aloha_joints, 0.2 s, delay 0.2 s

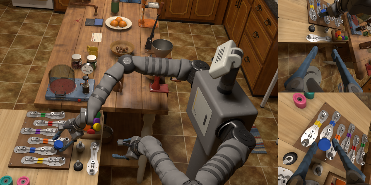R joints 96 17 -124 71 84 -59 -125, 760 -151 27, 56 -12 -82, 40 -83 39, 56. L joints 102 42 -115 129 -141 42 77, 485 10 122, 40 -58 -70, -45 -80 40, 53. Camera 712 994 1346, -22 -73 -65, -97 21 9
[1.788, 0.737, -2.008, 2.248, -2.462, 0.728, 1.346, 0.43, 1.678, 0.295, -2.158, 1.236, 1.464, -1.033, -2.185, 0.45]

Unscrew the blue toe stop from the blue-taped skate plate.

[1.787, 0.737, -2.008, 2.248, -2.461, 0.728, 1.346, 0.43, 1.645, 0.317, -2.099, 1.234, 1.441, -1.062, -1.085, 0.45]
